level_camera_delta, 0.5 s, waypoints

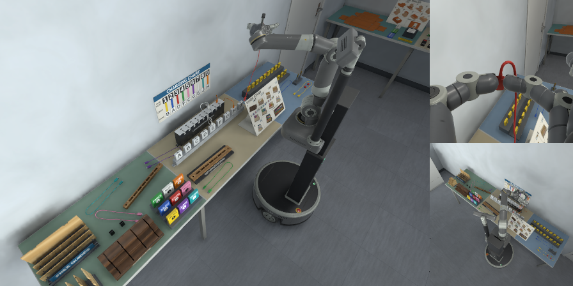R 273 682 1494, 17 17 97, 97 14 -20, 5, tips 0 -16 158, 30 94 177, 0 12 161, -30 93 177. Base. Camera 1442, 0 76 65, 100 0 0

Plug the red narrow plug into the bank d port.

R447519393501469499495t500507496i500501499m500490494r500501500 B500500500
